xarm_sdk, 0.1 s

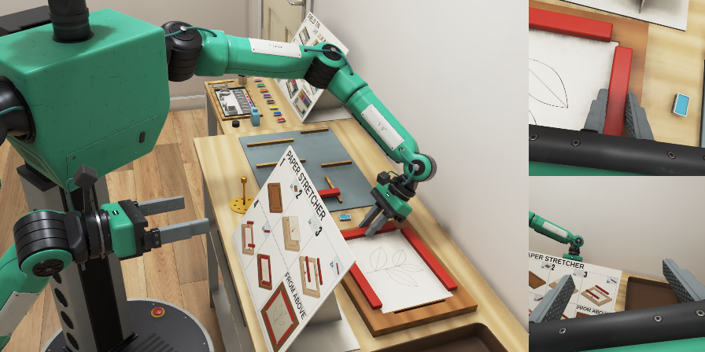R 533 -134 438, 41 91 -7, 88 -37 31, 110. L 531 461 41, -31 -51 -80, -85 52 0, 23. Base. Camera 1054 -566 968, -54 63 -56, 75 66 2
right.set_servo_cartesian([532.9, -134.4, 437.9, 103.3, -71.6, 143.4])
right.set_gripper_position(850)
left.set_servo_cartesian([530.9, 461.0, 41.5, -179.9, -36.6, -121.5])
left.set_gripper_position(175)
base.move(0.0, 0.0, 0.0)

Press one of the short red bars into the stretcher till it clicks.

right.set_servo_cartesian([532.8, -134.1, 437.7, 103.0, -71.6, 143.6])
left.set_servo_cartesian([530.0, 461.1, 42.1, -179.9, -36.7, -121.5])
left.set_gripper_position(322)
base.move(-0.1, 0.0, 0.0)
